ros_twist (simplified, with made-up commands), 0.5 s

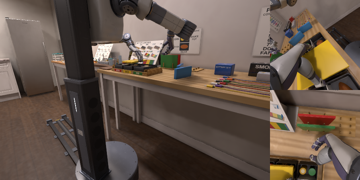R 599 -153 1019, -34 60 -72, 69 -36 -63, 22, tips 15 29 125, 23 65 126, 6 65 125, -10 40 66, -21 39 60. L 437 34 953, -9 -2 -100, 18 98 -3, 96, tips 15 19 119, 22 -113 121, 4 -112 122, -12 -112 119, -28 -104 102. Base. Camera -541 -670 1069, 77 56 -30, 58 -82 -4

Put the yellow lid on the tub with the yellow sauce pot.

right_twist: {linear: {x: 0.130, y: -0.089, z: 0.002}, angular: {x: -0.76, y: -0.70, z: 0.59}}
right_gripper: {position: 0.022}
right_thumb: {thumb_x: 0.000, thumb_y: 0.000, thumb_z: 0.000}
right_index: {index_x: 0.000, index_y: 0.000, index_z: 0.000}
right_middle: {middle_x: 0.000, middle_y: 0.000, middle_z: 0.000}
right_ring: {ring_x: 0.000, ring_y: 0.000, ring_z: 0.000}
right_little: {little_x: 0.000, little_y: 0.000, little_z: 0.000}
left_twist: {linear: {x: 0.000, y: 0.000, z: 0.000}, angular: {x: 0.00, y: 0.00, z: 0.00}}
left_gripper: {position: 0.096}
left_thumb: {thumb_x: 0.002, thumb_y: 0.000, thumb_z: 0.001}
left_index: {index_x: 0.000, index_y: 0.000, index_z: 0.000}
left_middle: {middle_x: 0.000, middle_y: 0.000, middle_z: 0.000}
left_ring: {ring_x: 0.000, ring_y: 0.000, ring_z: 0.000}
left_little: {little_x: 0.000, little_y: 0.000, little_z: 0.000}
cmd_vel: {linear: {x: 0.000, y: 0.000}, angular: {z: 0.000}}
